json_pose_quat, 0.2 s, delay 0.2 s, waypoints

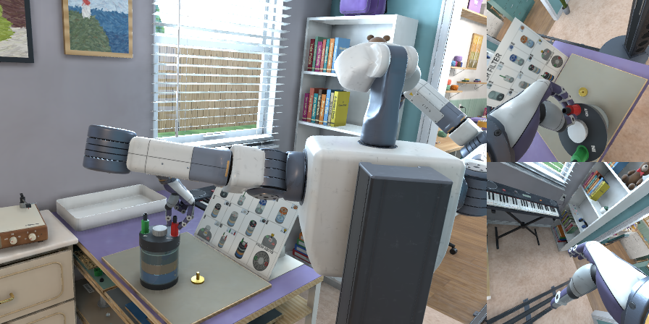R 606 -179 490, 0 0 -100, 100 0 0, 96, tips 15 -12 123, 21 106 124, 4 106 125, -13 107 122, -28 104 102. L 323 481 213, -8 25 -97, -32 91 26, 17, tips 15 -30 124, 23 -62 125, 6 -62 125, -10 -40 59, -21 -40 54. Camera -760 261 710, 97 2 -26, 4 -100 7
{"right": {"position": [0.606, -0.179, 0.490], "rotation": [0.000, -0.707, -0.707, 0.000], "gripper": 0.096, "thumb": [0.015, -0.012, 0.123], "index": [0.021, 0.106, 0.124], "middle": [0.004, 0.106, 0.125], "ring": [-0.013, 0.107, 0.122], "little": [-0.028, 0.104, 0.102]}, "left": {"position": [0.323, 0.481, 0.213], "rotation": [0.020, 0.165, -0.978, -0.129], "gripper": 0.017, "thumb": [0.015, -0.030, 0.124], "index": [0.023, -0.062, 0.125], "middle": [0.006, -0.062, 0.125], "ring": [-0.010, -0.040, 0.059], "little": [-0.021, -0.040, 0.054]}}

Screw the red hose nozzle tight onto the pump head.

{"right": {"position": [0.606, -0.178, 0.490]}, "left": {"position": [0.321, 0.482, 0.212], "rotation": [-0.036, -0.277, -0.952, -0.125], "gripper": 0.002, "thumb": [0.016, -0.045, 0.120], "index": [0.022, -0.056, 0.123], "middle": [0.005, -0.054, 0.123], "ring": [-0.010, -0.040, 0.058], "little": [-0.021, -0.040, 0.053]}}
